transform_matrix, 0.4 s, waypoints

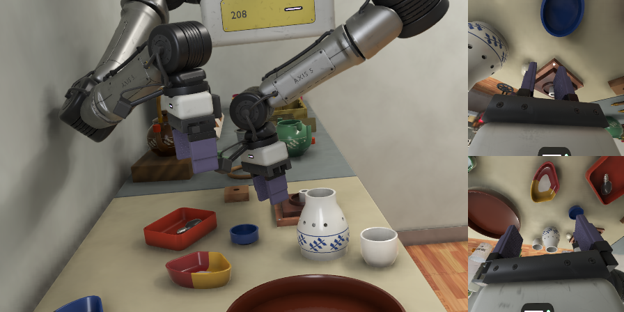R 514 -154 210, 1 2 -100, -94 -35 -1, 94. L 351 -33 77, 2 13 -99, -85 -52 -8, 32. Base. Camera 1337 -61 424, -97 -4 -26, -1 99 -10
right matrix: 0.346 -0.938 0.008 0.514 -0.938 -0.346 0.018 -0.154 -0.014 -0.014 -1.000 0.210; gripper: 0.094
left matrix: 0.522 -0.853 0.019 0.351 -0.847 -0.515 0.130 -0.033 -0.101 -0.084 -0.991 0.077; gripper: 0.032
base: 0.000 0.000 0.000

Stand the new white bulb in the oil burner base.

right matrix: 0.346 -0.938 0.008 0.514 -0.938 -0.346 0.018 -0.154 -0.014 -0.013 -1.000 0.210
left matrix: 0.423 -0.898 -0.121 0.362 -0.794 -0.431 0.428 0.042 -0.437 -0.084 -0.895 0.064
